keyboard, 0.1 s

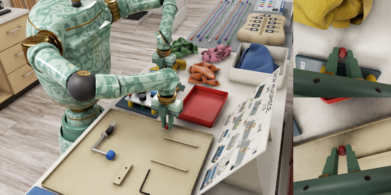R 40 704 815, 0 100 0, 87 0 -49, 17. L 49 710 1204, -1 100 1, 87 1 -49, 17. Base. Camera 737, -3 57 82, 100 6 0

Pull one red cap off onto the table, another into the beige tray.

R> f4 x17 L> f3 s1 x17
